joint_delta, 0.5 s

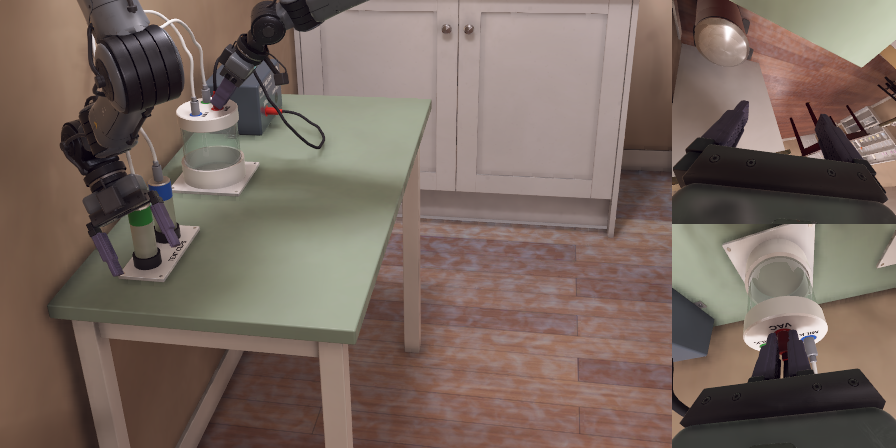R joints -37 31 -7 116 -20 -33 22, 301 -236 970, 52 27 -81, -47 89 0, 16. L joints -50 10 -14 112 15 -100 136, -37 233 929, -62 7 -78, -58 -72 39, 94. Torso joints 687. Base. Camera -1162 962 1678, 61 -63 -48, -74 -67 -5

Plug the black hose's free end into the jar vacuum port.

R502500498498498494501523 L500500500499500500500500
